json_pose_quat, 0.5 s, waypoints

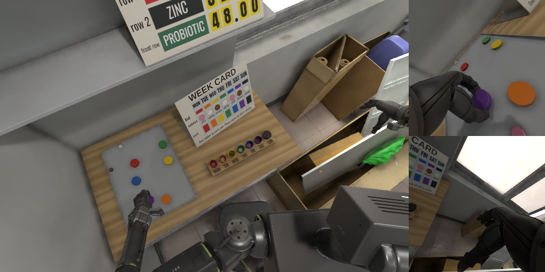R 419 -313 372, 0 0 -100, 100 0 0, 81, tips 13 -10 103, 18 89 104, 3 90 105, -11 90 102, -24 88 86. L 219 564 47, 0 0 -100, -94 -34 0, 40, tips 13 -12 104, 20 -65 105, 5 -65 105, -8 -33 50, -18 -33 46. Base. Camera 122 282 1009, 39 0 -92, -6 -100 -3
{"right": {"position": [0.419, -0.313, 0.372], "rotation": [0.000, -0.708, -0.707, 0.001], "gripper": 0.081, "thumb": [0.013, -0.010, 0.103], "index": [0.018, 0.089, 0.104], "middle": [0.003, 0.090, 0.105], "ring": [-0.011, 0.090, 0.102], "little": [-0.024, 0.088, 0.086]}, "left": {"position": [0.219, 0.564, 0.047], "rotation": [0.001, -0.817, 0.576, 0.001], "gripper": 0.040, "thumb": [0.013, -0.012, 0.104], "index": [0.020, -0.065, 0.105], "middle": [0.005, -0.065, 0.105], "ring": [-0.008, -0.033, 0.050], "little": [-0.018, -0.033, 0.046]}, "base": [0.000, 0.000, 0.000]}

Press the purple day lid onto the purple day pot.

{"right": {"position": [0.419, -0.314, 0.372], "rotation": [0.001, -0.708, -0.707, 0.001]}, "left": {"position": [0.290, 0.450, 0.068], "rotation": [-0.001, -0.781, 0.625, -0.002], "gripper": 0.025, "thumb": [0.014, -0.028, 0.102], "index": [0.019, -0.058, 0.104], "middle": [0.005, -0.056, 0.103], "ring": [-0.009, -0.034, 0.048], "little": [-0.018, -0.034, 0.044]}}
